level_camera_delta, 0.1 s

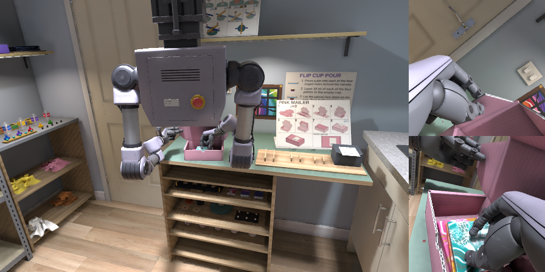R -19 574 1315, -30 95 -6, -68 -17 71, 12, tips 13 26 124, 22 63 126, 5 43 74, -11 40 66, -27 37 60. L -156 480 1373, 92 0 40, 40 1 -92, 0, tips 13 -44 123, 21 -55 125, 5 -45 63, -12 -43 56, -28 -39 51. Base. Camera 1448, -1 36 93, 100 4 0

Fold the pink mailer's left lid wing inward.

R499513495500500501511t498489501i501500500m500500500r500500500 L507501490500503502500t500501500i500500500m500500501r500500501l500500501
